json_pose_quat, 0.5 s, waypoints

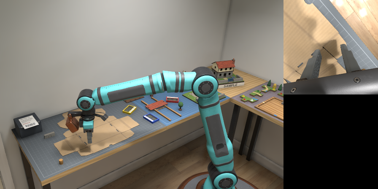R 489 584 82, 0 -1 -100, -86 50 0, 41. Base. Camera -553 1078 942, 69 -55 -47, -61 -79 3
{"arm": {"position": [0.489, 0.584, 0.082], "rotation": [0.002, 0.498, -0.867, 0.003], "gripper": 0.041}, "base": [0.000, 0.000, 0.000]}

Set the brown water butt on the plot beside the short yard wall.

{"arm": {"position": [0.488, 0.738, 0.062], "rotation": [0.001, 0.498, -0.867, 0.000]}}
